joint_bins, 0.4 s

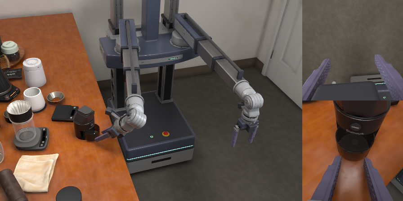R joints 13 159 174 -40 -112 114, 647 -449 790, -50 -50 -70, -71 71 0, 40. L joints 0 162 181 0 -90 0, 793 170 719, 0 0 -100, 0 -100 0, 80. Torso joints 469. Camera 1680 -610 1795, -74 27 -62, 32 95 4

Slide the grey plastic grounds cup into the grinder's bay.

134 121 121 126 132 123 128 128 128 128 128 128 128 255 128
